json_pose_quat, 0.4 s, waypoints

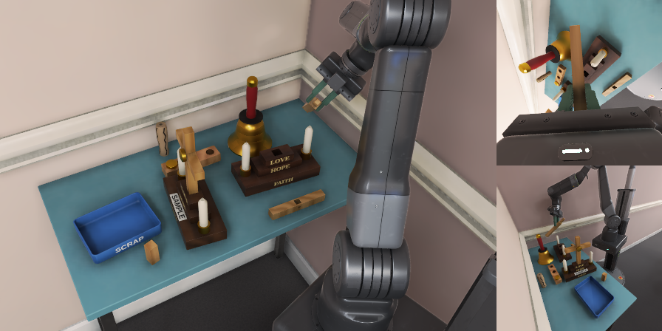R 429 -309 231, 42 33 -84, -85 -19 -50, 21. Camera -128 536 971, 49 -53 -70, -72 -70 3
{"arm": {"position": [0.429, -0.309, 0.231], "rotation": [0.269, -0.767, 0.578, -0.073], "gripper": 0.021}}

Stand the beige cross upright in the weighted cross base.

{"arm": {"position": [0.453, -0.272, 0.253], "rotation": [0.347, -0.650, 0.673, 0.067], "gripper": 0.011}}
